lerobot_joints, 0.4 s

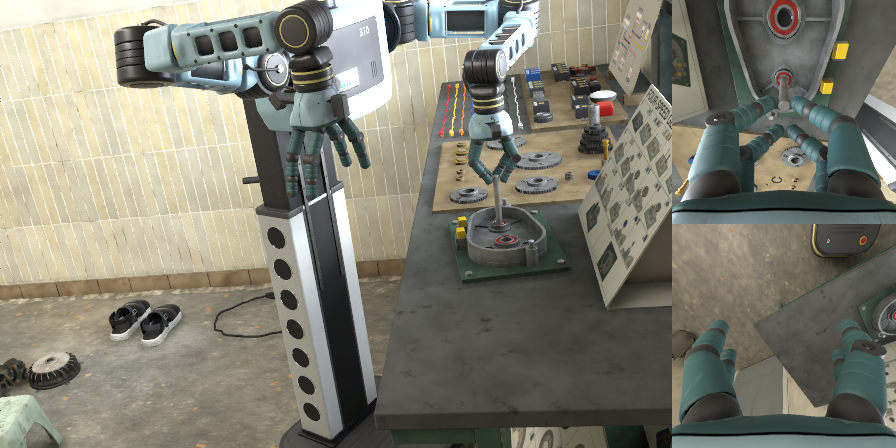R joints 7 108 2 106 -70 93 106, 388 -439 314, 0 0 -100, 0 100 0, 112, tips 19 -66 131, 19 66 131, -19 66 131, -19 -66 131. L joints 85 29 -96 111 -97 84 -62, 394 49 136, 0 0 -100, -81 -59 0, 14, tips 18 14 130, 19 -16 130, -19 -7 131, -19 11 131. Torso joints 780. Base. Camera 1123 -1260 677, -62 69 -37, 77 61 -16
{"right_j1.pos": 7.2, "right_j2.pos": 108.5, "right_j3.pos": 1.6, "right_j4.pos": 106.3, "right_j5.pos": -69.8, "right_j6.pos": 93.2, "right_j7.pos": 106.0, "right_grip.pos": 100, "right_thumb_x.pos": 18.6, "right_thumb_y.pos": -65.9, "right_thumb_z.pos": 131.2, "right_index_x.pos": 18.6, "right_index_y.pos": 65.7, "right_index_z.pos": 131.2, "right_middle_x.pos": -18.6, "right_middle_y.pos": 65.7, "right_middle_z.pos": 131.2, "right_ring_x.pos": -18.6, "right_ring_y.pos": -65.7, "right_ring_z.pos": 131.2, "left_j1.pos": 85.0, "left_j2.pos": 29.4, "left_j3.pos": -95.8, "left_j4.pos": 110.7, "left_j5.pos": -97.1, "left_j6.pos": 83.7, "left_j7.pos": -62.2, "left_grip.pos": 12, "left_thumb_x.pos": 18.5, "left_thumb_y.pos": 14.1, "left_thumb_z.pos": 130.2, "left_index_x.pos": 18.6, "left_index_y.pos": -15.8, "left_index_z.pos": 130.3, "left_middle_x.pos": -18.6, "left_middle_y.pos": -7.0, "left_middle_z.pos": 131.0, "left_ring_x.pos": -18.6, "left_ring_y.pos": 10.6, "left_ring_z.pos": 130.8, "t1.pos": 780.1, "forward.pos": 0.0, "left.pos": 0.0, "turn_left.pos": 0.0}

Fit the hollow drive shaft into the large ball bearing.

{"right_j1.pos": 7.3, "right_j2.pos": 108.5, "right_j3.pos": 1.5, "right_j4.pos": 106.3, "right_j5.pos": -69.8, "right_j6.pos": 93.3, "right_j7.pos": 106.0, "right_grip.pos": 100, "right_thumb_x.pos": 18.6, "right_thumb_y.pos": -65.8, "right_thumb_z.pos": 131.2, "right_index_x.pos": 18.6, "right_index_y.pos": 65.7, "right_index_z.pos": 131.2, "right_middle_x.pos": -18.6, "right_middle_y.pos": 65.7, "right_middle_z.pos": 131.2, "right_ring_x.pos": -18.6, "right_ring_y.pos": -65.7, "right_ring_z.pos": 131.2, "left_j1.pos": 84.9, "left_j2.pos": 29.4, "left_j3.pos": -95.9, "left_j4.pos": 110.8, "left_j5.pos": -97.2, "left_j6.pos": 83.7, "left_j7.pos": -62.0, "left_grip.pos": 22, "left_thumb_x.pos": 18.5, "left_thumb_y.pos": 19.9, "left_thumb_z.pos": 131.3, "left_index_x.pos": 18.6, "left_index_y.pos": -20.1, "left_index_z.pos": 131.4, "left_middle_x.pos": -18.6, "left_middle_y.pos": -19.5, "left_middle_z.pos": 131.1, "left_ring_x.pos": -18.6, "left_ring_y.pos": 20.2, "left_ring_z.pos": 130.9, "t1.pos": 780.1, "forward.pos": 0.0, "left.pos": 0.1, "turn_left.pos": 0.0}
